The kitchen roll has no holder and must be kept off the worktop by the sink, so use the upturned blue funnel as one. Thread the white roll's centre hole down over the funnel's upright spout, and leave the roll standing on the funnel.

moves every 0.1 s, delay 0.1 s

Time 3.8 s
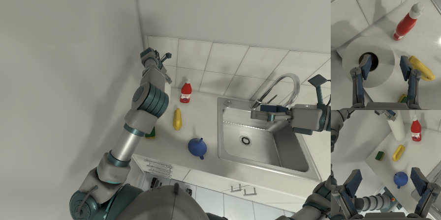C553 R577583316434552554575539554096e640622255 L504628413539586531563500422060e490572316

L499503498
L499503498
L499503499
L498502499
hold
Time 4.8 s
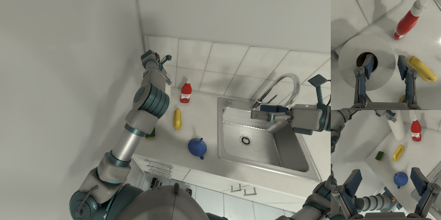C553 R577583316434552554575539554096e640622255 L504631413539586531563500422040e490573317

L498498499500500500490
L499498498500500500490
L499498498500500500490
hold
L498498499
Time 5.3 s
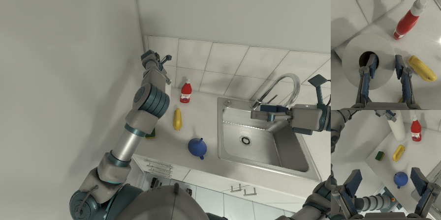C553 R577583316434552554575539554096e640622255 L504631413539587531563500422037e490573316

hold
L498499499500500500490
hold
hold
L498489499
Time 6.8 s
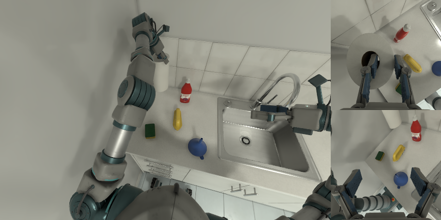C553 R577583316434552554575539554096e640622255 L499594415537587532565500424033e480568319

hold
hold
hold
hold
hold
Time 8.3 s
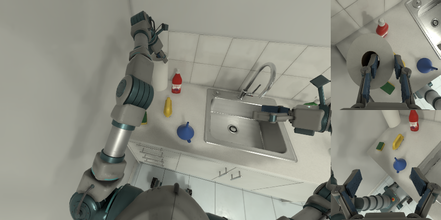C553 R579583315434553553575540554096e639622256 L498594415537587532565500424033e478568321

B453449500
L499498497 B453447500
B453447500
B453448500
B456451499
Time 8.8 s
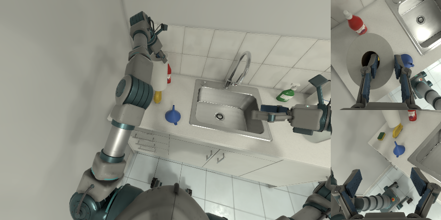C553 R578583316434552554575539554096e638622258 L498594415537587532565500424033e477568323

B459454499
B462458500
B466463500
B470467500
B476473500
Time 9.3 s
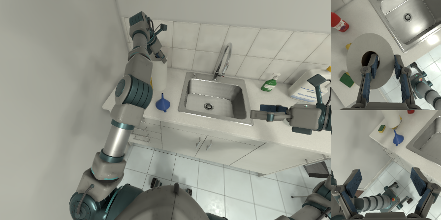C553 R577583316434552554575540554096e638622256 L496594416537587532565500424033e476568321

B481479500
B487486500
B493492500
hold
hold
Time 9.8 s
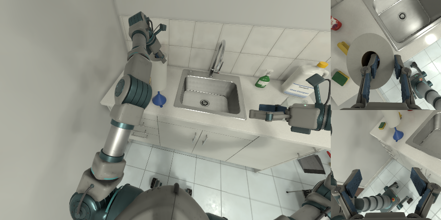C553 R576583317434552554575539554096e637622257 L496594416537587532565500424033e475568322

hold
hold
hold
hold
hold
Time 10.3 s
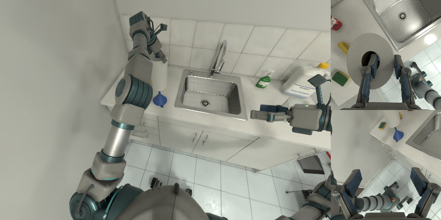C553 R577583316434552554575539554096e640622255 L498594415537587532565500424033e478568320

hold
hold
L497499498
L495502499499500500500
L493506499
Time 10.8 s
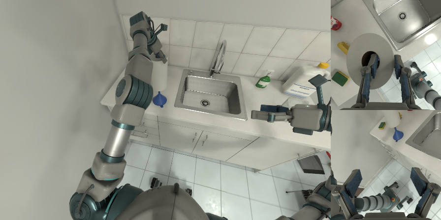C553 R578583316434552554575540554096e640622255 L497595415537587532565500424033e478568320

L492513500499500500500
L495518499499500500500
L497523498
L498524498
L498523498500500500500
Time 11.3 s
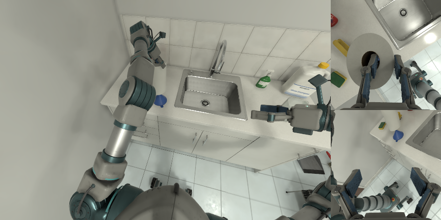C553 R577583316434552554575539554096e640622255 L496606416537588530565499424033e481569320

L498521498
L498518498
L498514498
L498510498
L499506498500500500505
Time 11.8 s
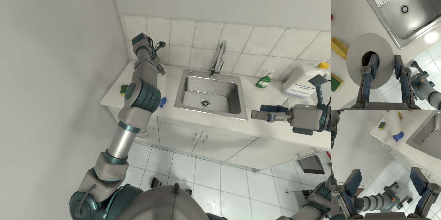C553 R577583316434552554575539554096e640622255 L495615416537588530565498424033e484571319

L499503497
L500504498500500500510
L500505498
L500502498
L500500496
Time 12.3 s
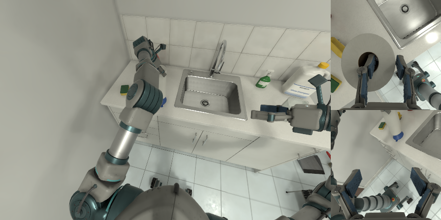C553 R577583316434552554575540554096e640622255 L496617415537588530565499424043e485571319

L500500496
L499500497
hold
L498500499500500500497
L498499499500500500497
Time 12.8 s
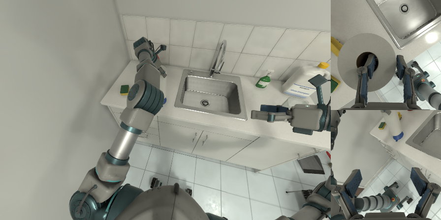C553 R577583316434552554575539554096e640622255 L496618414537588530565499424043e486571318

hold
L499499499
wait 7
L499499499500500500516
hold
hold
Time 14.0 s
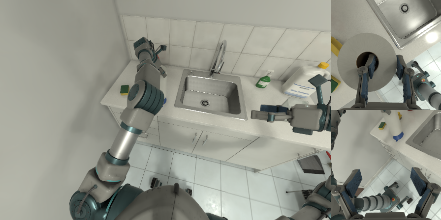C553 R577583316434552554575539554096e640622255 L497618415537588530565499424045e486572318

hold
hold
hold
L498494498
L498485498
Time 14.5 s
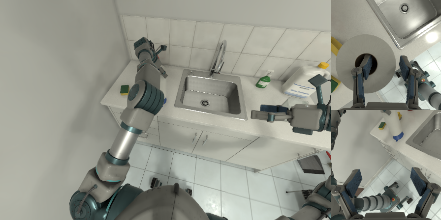C553 R577583316434552554575539554096e640622255 L497618414537588530565499424058e486571318

L497475498501500498500
L495467496503500496500
L490466492506500493538
L482473485509500490500
L476481479511499487500e495470474
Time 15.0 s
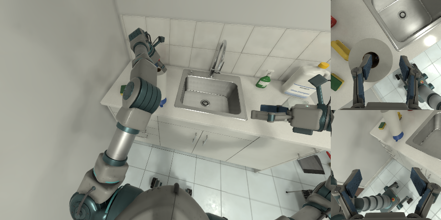C553 R577583316434552554575540554096e640622255 L494604412544583536565499424065e484563312

L473488477511499487500
L474492478511500489500
L476494480509500490500
L481495484507500492500
L485496488506500493500
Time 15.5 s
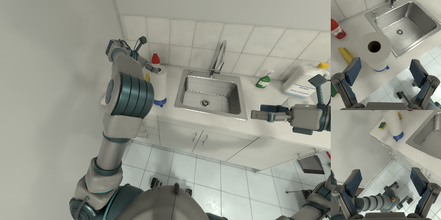C553 R578583316434552554575539554096e640622255 L483599402558564550566500425096e481551302

L490497492503500496500
L494498495501500498500
L498499498
hold
hold
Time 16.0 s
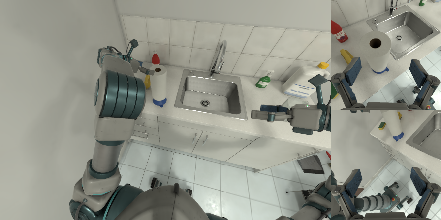C553 R578583316434552554575539554096e640622255 L478598399562557554566500425096e478548299

hold
hold
hold
hold
hold
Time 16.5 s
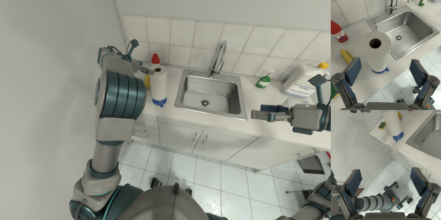C553 R578583316434552554575539554096e640622255 L479598399562557554566500425096e478548299

hold
hold
hold
hold
hold
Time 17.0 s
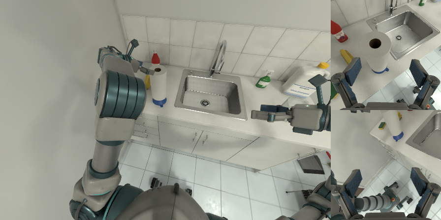C553 R578583316434552554575539554096e640622255 L479598399562557554566500425096e478548299

done
